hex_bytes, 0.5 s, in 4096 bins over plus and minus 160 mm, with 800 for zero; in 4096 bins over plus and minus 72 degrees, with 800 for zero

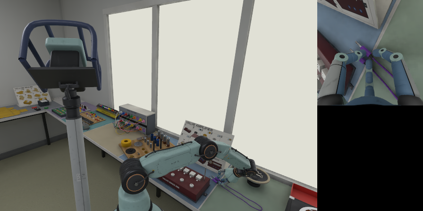R 440 841 967, -40 79 47, 51 62 -60, 21, tips 0 -20 146, 16 6 145, -17 6 145. Base. Camera 857, 1 31 95, 100 -2 0

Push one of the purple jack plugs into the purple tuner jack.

800800800800800800FFF8007BE8006FA75F792906760792800800800
